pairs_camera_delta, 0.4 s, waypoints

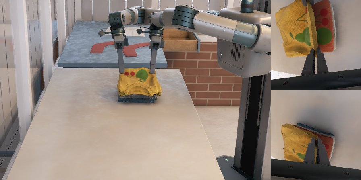R -66 -94 2221, 10 99 -5, -4 5 100, 6. L 83 -92 2226, -10 99 -6, -4 5 100, 7. Base. Camera 792, 2 -94 -35

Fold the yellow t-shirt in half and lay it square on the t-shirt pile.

R: position x=-1 y=+8 z=+25 rotation rx=-3.7 ry=+0.0 rz=-0.1 grip=-6 | L: position x=-1 y=+8 z=+25 rotation rx=-3.3 ry=-0.1 rz=+0.0 grip=-7 | base forward=+0 left=+0 turn_left=+0.0
